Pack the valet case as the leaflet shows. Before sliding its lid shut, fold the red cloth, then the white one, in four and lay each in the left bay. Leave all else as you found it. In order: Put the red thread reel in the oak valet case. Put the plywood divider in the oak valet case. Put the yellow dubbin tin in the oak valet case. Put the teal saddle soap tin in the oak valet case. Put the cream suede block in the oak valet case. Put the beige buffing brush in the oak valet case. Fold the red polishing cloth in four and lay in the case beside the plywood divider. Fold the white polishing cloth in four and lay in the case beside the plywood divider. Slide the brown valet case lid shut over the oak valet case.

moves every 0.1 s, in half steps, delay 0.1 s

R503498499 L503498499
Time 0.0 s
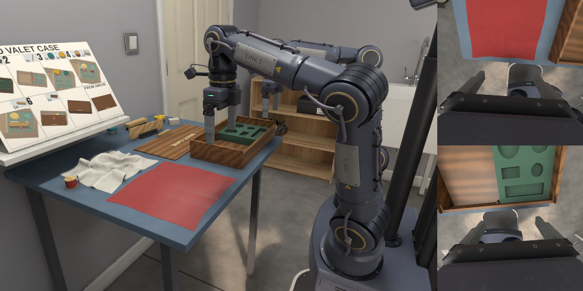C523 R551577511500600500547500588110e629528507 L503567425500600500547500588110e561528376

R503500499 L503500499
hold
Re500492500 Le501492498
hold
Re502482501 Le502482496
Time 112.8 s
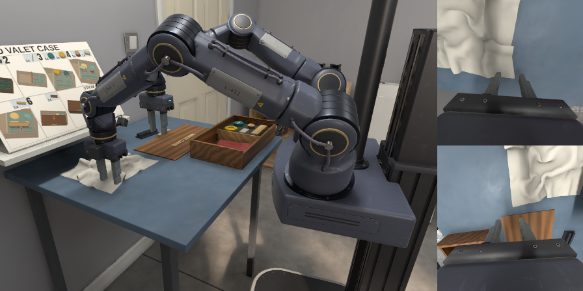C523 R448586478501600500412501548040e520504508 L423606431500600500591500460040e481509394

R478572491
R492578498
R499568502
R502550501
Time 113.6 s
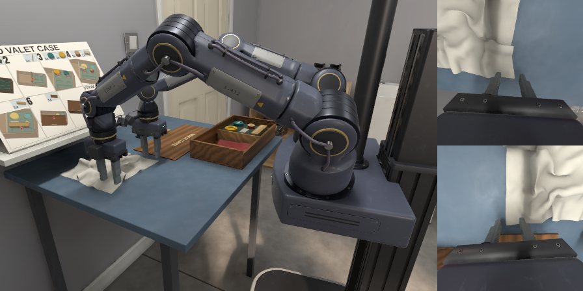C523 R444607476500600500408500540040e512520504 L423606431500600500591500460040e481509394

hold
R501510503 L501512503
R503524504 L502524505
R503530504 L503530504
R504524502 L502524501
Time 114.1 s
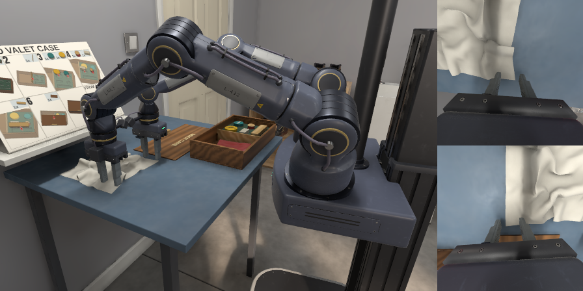C523 R443609477500600500408500540040e511521504 L423609432501600500591499460040e481511395

R501518498 L504516502
R500512496500500500460 L504512504499500502460
R503506499 L504506502
R505504503 L501502498
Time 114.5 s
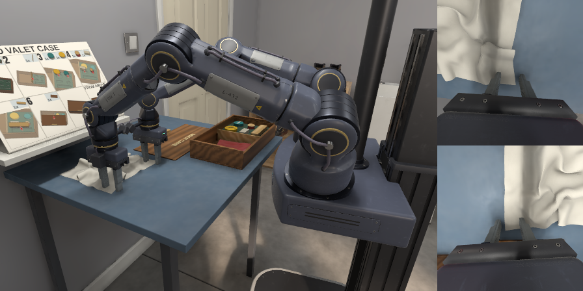C523 R443613476500600500409500540040e510523504 L424613433500600500592500460040e480513396

hold
L501500498501500498500
hold
hold
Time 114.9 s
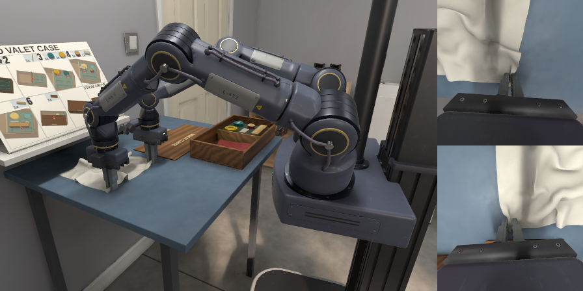C523 R443613477500600500408500540002e511523504 L423613432500600500592500460002e480513396

hold
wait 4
R505480498 L505478498
R508456497 L506454496
R511432496 L509430496
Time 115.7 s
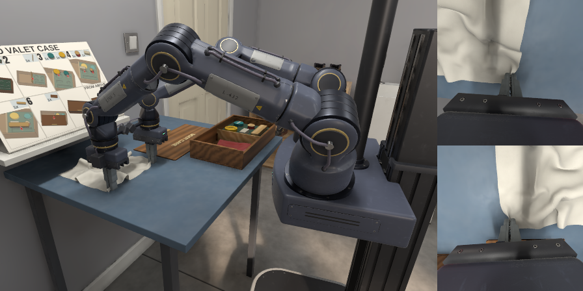C523 R444612477500600500408500540002e511522504 L423612432500600500592500460002e480513395

R515420496 L513418493
R520408496500502500500 L514408489500502500500
R527398496500504500500e529446510 L516398486500504500500
R532394494500504500500e532446512 L518394482500504500500
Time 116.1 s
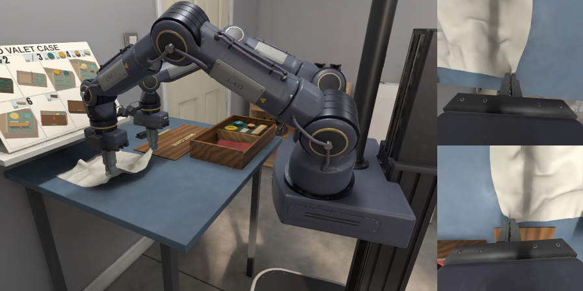C523 R446596476500600500409500541002e515512505 L425596431500600500591500459002e485503392

R534394495500504500500 L521394481498504499500
R532394494498504499500 L521394481498504499500
R531392496499504497500 L520392483500504500500
R531394496501504498500 L518394482500504500500
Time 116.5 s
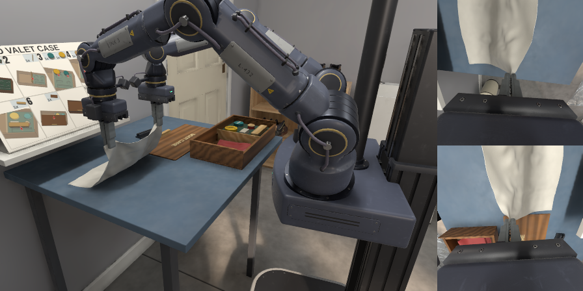C523 R452575475499600500410499543002e523500507 L429575427500600500590500457002e493492387

R530402495500504500500 L518402482500504500500
R525422495500504500500 L514422485500504500500
R517444497 L512444490
R510474498 L506472496
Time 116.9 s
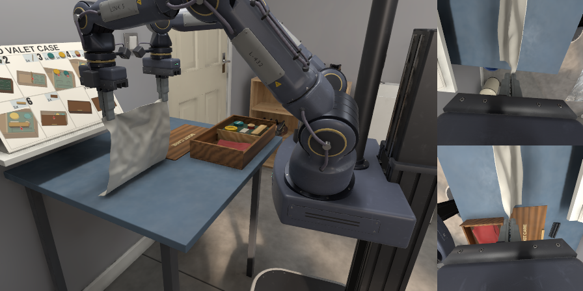C523 R458555474499600500411500546002e530491507 L432555423499600500589501454002e499485384

R507492499 L505492498
R516508495 L514510494
R529520487 L530522486
R547536477 L548534475
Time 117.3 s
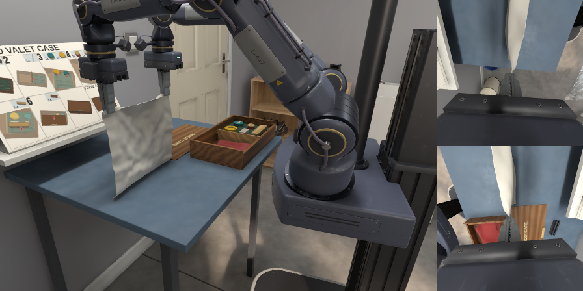C523 R460552473500600500411500546002e531489506 L433552422500600500589500454002e501483383

R563546469 L563544469
R572552464e520488514 L570550463
R572552464 L570552463
R572554464 L570554463
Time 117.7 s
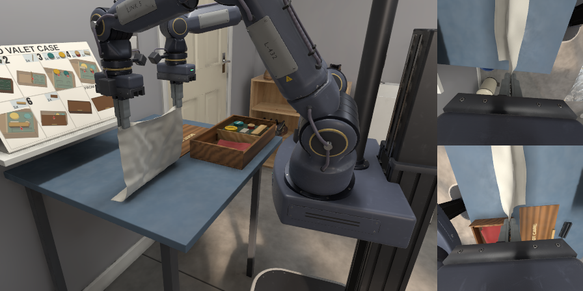C523 R471561467500600500411500546002e536486509 L445561416499600500589501454002e508478376

R572554464 L572556464
R570552463 L571552466
R572554462 L572554462
R569550465 L569550465
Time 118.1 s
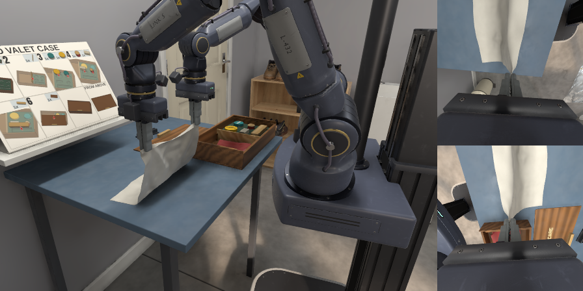C523 R486573460500600500411500546002e539484509 L459573409499600500589501454002e515475370

R565550468 L566550466
R554540473 L554540473
R538528481 L538526481
R522514491 L522512491
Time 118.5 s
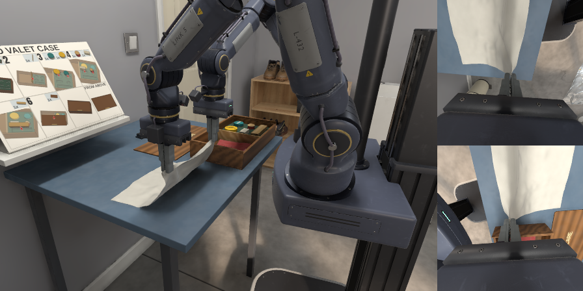C523 R498583453500600500411500546002e538482506 L472583402499600500589501454002e520473367

R511504496 L511504496
R504500500
hold
hold
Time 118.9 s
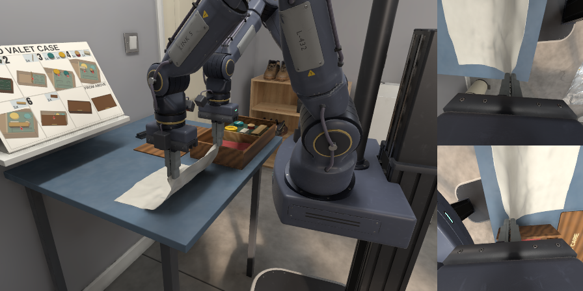C523 R501585451500600500411500546002e538482505 L474585401500600500589500454002e521473367

hold
R484504510499500497500 L484504510497500496500
R462512521496500494500 L462512521496500494500
R441520533494500490500 L442520531496500491500
R429524538494500490500 L430524537495500488500
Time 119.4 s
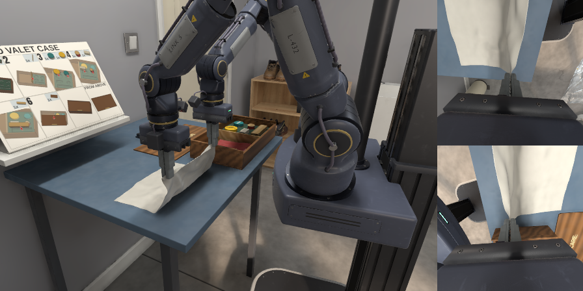C523 R496587454503600498411503546002e536485506 L469587403503600498589497454002e516475369

R427530539493500487500e451564527 L428530538491500487500
R429536538492498485500 L432534538492500485500
R432542538491498482500 L436540535490498484500
R436542535489500481500 L437544533489498481500
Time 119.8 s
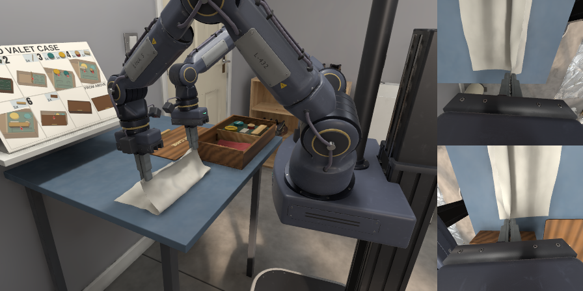C523 R480594462514599493412515545002e526497511 L454593411514599493588485455002e499486378

R441544533491500482500 L442546531491500482500
R447544530492500485500 L448544528492500485500
R455542522494500490500 L457540523494500490500
R461540521495500493500 L462540519495498493500
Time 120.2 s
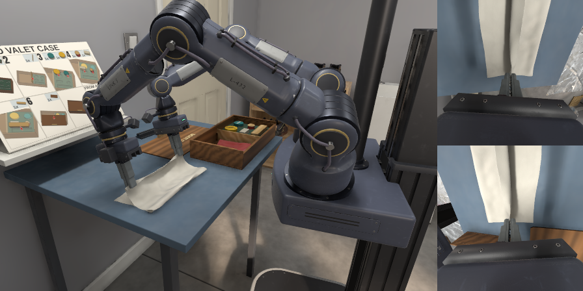C523 R468603469526596486415529543002e517513511 L442603417526596487585471457002e485503388

R468538520496498494500 L467536517496498494500
R475530514498498495526 L475530514496500496526
R487516507499500497500 L487516507
hold
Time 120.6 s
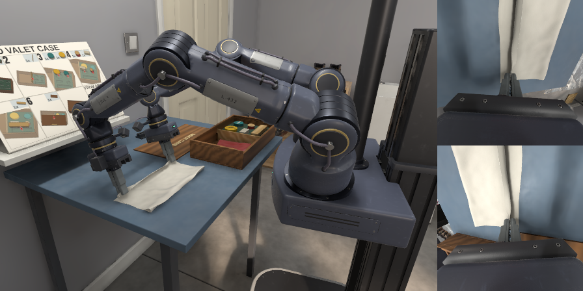C523 R461610472530594484416534542002e512525509 L435610420530594484584466458003e479516395

R502498501 L503498499
hold
hold
R503496499 L502496501
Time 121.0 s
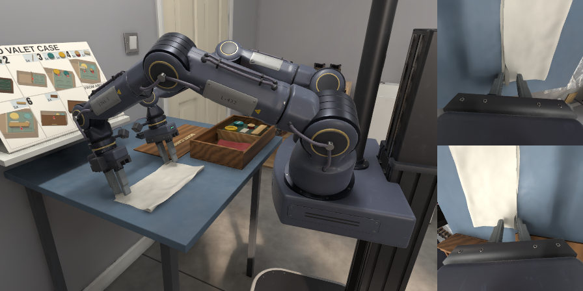C523 R461610472530594484416534542028e511526508 L435610420530594484584466458028e478517396

R503482499 L502480501
R501464498 L503462499
R502448492502508501500 L511442487502500501500
R503442481504518502532 L521428472503500504512
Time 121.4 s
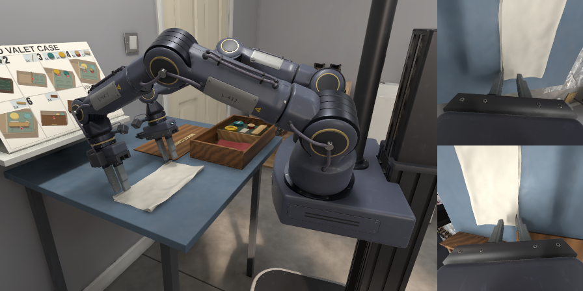C523 R461606472530594484416534542028e512524508 L435606420530594484584466458028e479515396

R501456467510542503500 L538436445504500509500
R498476454515566505500 L556454423507500513500
R498492441521584506500 L564468411509500513500
R498498432523596507500e507458459 L565468410508500515500
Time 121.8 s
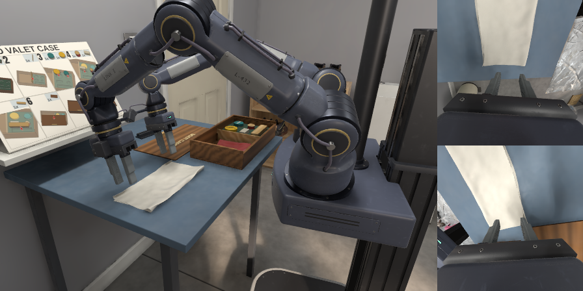C523 R460599464522596483435527571052e514515506 L444594408523596488586474457040e487499385

R498500428523602507500 L565468410506500514500
R497498429523606507500 L566468408506500514500
R499498435523596507500 L564470411509500513500
R501498440521590508500 L565468410508500515500
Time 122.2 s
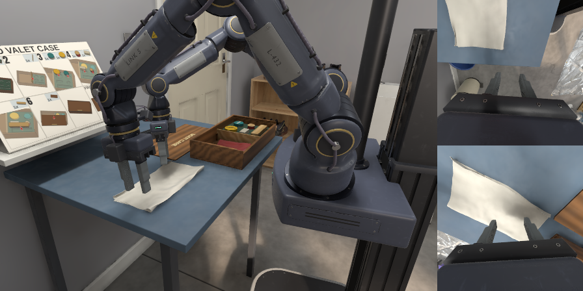C523 R460599450507599490499510599060e516506495 L457588389513599493588486456040e504483369

R503504454517570506500 L564468411506500514500
R501512471511550505500 L561470419507500513500
R501526485505530503500 L549476433506498510500
R501536494 L535482453503500508500
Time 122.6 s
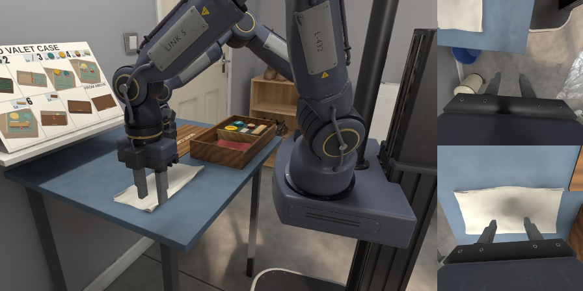C523 R459600441500600499543500590060e517502479 L469582371503600499589497455040e524473359

R500528500 L518490478
R502514501 L507496495500500500500
R502502501
hold
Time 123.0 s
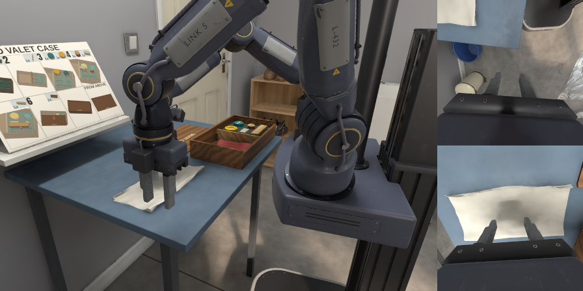C523 R459606440500600500545500589060e515505477 L472581367500600500589500455040e531471358

hold
R501514503500498500500
R497528505
R499534506
R501528503
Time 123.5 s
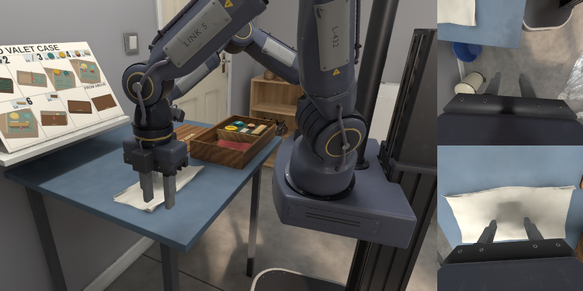C523 R459608441500600500544500590060e514507477 L472581367500600500590500455040e531471358

R499520502
R496512503502500501460
R501506503502500501490
R506504501500500500490
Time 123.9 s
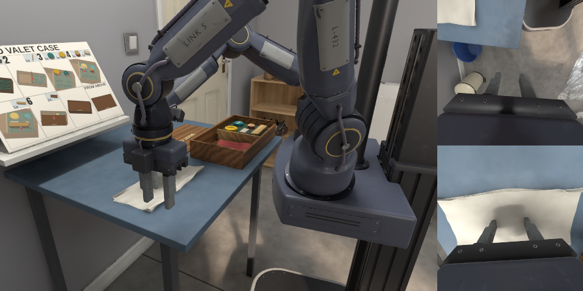C523 R458613441500600500544500590060e513510476 L472581367500600500590500455040e531471358

R506504501500500500490
R506504501500500500490
R504504500500498500490
R504504502500500500490
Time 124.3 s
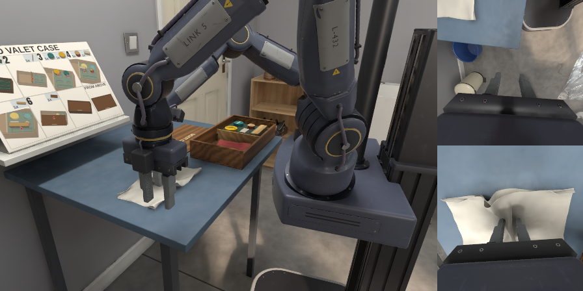C523 R458613441500600500544500590029e513510476 L472581367500600500590500455040e531471358

R504504502500500500493
R504504502500500500493
R504504502500500500493
hold
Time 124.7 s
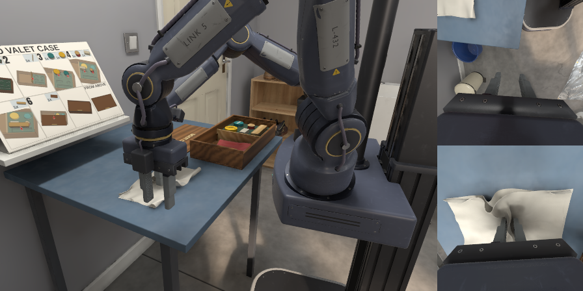C523 R458613441500600500544500590015e513509476 L472581367500600500590500455040e531471358

R504504502500500500491
R505504503500500500495
hold
hold
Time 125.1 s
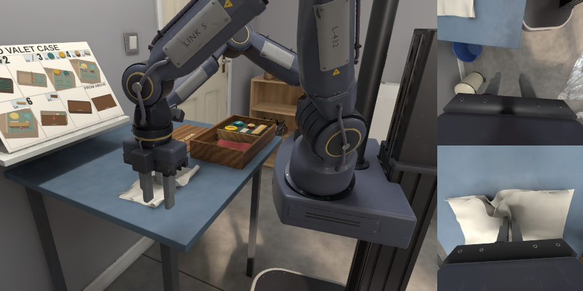C523 R458613441500600500544500590007e513509476 L472581367500600500590500455040e531471358

R504504502
hold
hold
R504480502
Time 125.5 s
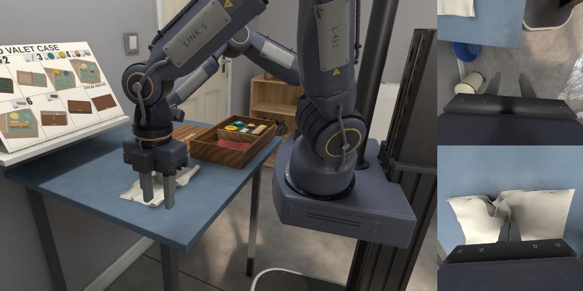C523 R458613441500600500544500590002e513509476 L472581367500600500590500455040e531471358

R504456502
R503432499e514470512
R504422500
R504410502501502498500
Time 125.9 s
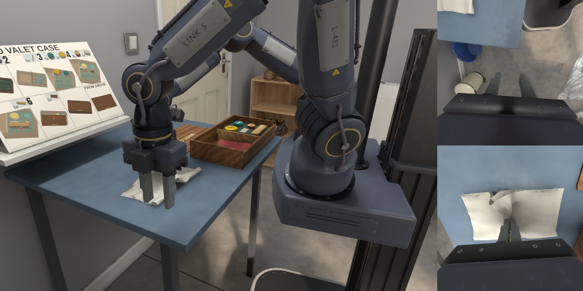C523 R459603441500600500544500590002e515505477 L472581367500600500590500455040e531471358

R504400502
R507398504500504500500
R519402512
R547424530500502500500
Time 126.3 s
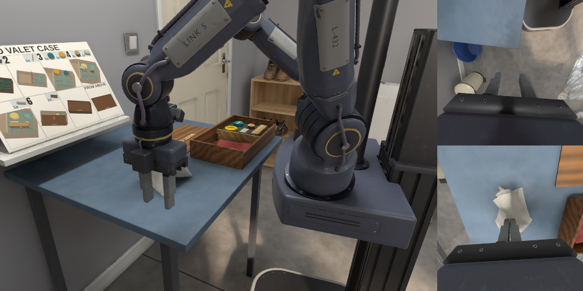C523 R459583441500600500546500589002e521496479 L472581367500600500590500455040e531471358

R577448547
R595470561
R600480563
R600490568
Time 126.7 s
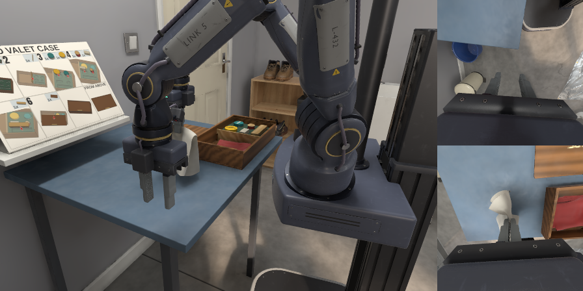C523 R475574451499600500546500589002e533483488 L472581367500600500589500455040e531471358

R597496571 L502498501
R585504572
R569514572e552482548
R555524574
